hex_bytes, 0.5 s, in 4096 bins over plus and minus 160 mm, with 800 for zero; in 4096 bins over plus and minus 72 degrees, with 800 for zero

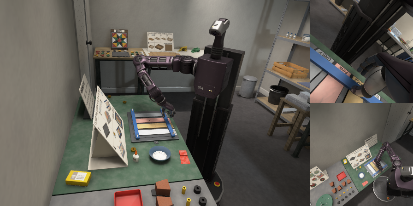R 133 692 1164, 0 100 3, 98 -1 18, 32, tips 12 17 104, 20 61 105, 6 62 105, -8 34 54, -18 33 50. Base. Camera 765, 3 46 89, 100 -7 0

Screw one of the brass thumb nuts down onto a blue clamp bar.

80E80B7418008008009638007F28007FF81980D8008008008007FF80C800800800800800800
